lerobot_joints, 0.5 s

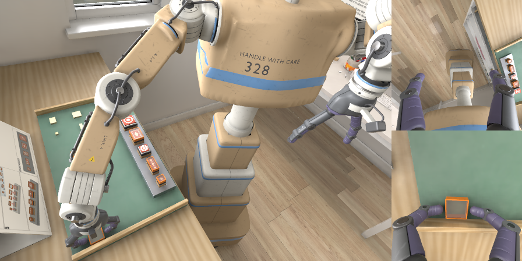R joints 71 38 -109 32 -59 17 -24, 424 -516 10, 0 0 -100, -43 90 0, 48, tips 0 -33 130, 0 32 131. L joints 135 -5 -106 85 -74 45 -90, 345 36 386, 0 0 -100, 0 -100 0, 126, tips 0 75 146, 0 -74 147. Torso joints 620. Base. Camera 670 -359 767, -66 17 -74, 10 98 15
{"right_j1.pos": 70.9, "right_j2.pos": 38.4, "right_j3.pos": -109.3, "right_j4.pos": 32.0, "right_j5.pos": -59.3, "right_j6.pos": 16.9, "right_j7.pos": -24.5, "right_grip.pos": 38, "right_thumb_x.pos": 0.0, "right_thumb_y.pos": -32.8, "right_thumb_z.pos": 129.9, "right_index_x.pos": 0.0, "right_index_y.pos": 31.8, "right_index_z.pos": 130.9, "left_j1.pos": 134.5, "left_j2.pos": -4.6, "left_j3.pos": -105.7, "left_j4.pos": 85.4, "left_j5.pos": -74.1, "left_j6.pos": 45.5, "left_j7.pos": -89.7, "left_grip.pos": 100, "left_thumb_x.pos": 0.0, "left_thumb_y.pos": 74.6, "left_thumb_z.pos": 146.0, "left_index_x.pos": 0.0, "left_index_y.pos": -74.0, "left_index_z.pos": 146.6, "t1.pos": 620.5, "forward.pos": 0.0, "left.pos": 0.0, "turn_left.pos": 0.0}

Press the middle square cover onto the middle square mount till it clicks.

{"right_j1.pos": 70.9, "right_j2.pos": 38.3, "right_j3.pos": -109.4, "right_j4.pos": 31.8, "right_j5.pos": -59.2, "right_j6.pos": 17.0, "right_j7.pos": -24.5, "right_grip.pos": 27, "right_thumb_x.pos": 0.0, "right_thumb_y.pos": -24.1, "right_thumb_z.pos": 130.0, "right_index_x.pos": 0.0, "right_index_y.pos": 23.9, "right_index_z.pos": 131.0, "left_j1.pos": 134.5, "left_j2.pos": -4.6, "left_j3.pos": -105.7, "left_j4.pos": 85.4, "left_j5.pos": -74.1, "left_j6.pos": 45.5, "left_j7.pos": -89.7, "left_grip.pos": 100, "left_thumb_x.pos": 0.0, "left_thumb_y.pos": 74.6, "left_thumb_z.pos": 146.0, "left_index_x.pos": 0.0, "left_index_y.pos": -74.0, "left_index_z.pos": 146.6, "t1.pos": 620.5, "forward.pos": 0.0, "left.pos": 0.0, "turn_left.pos": 0.0}
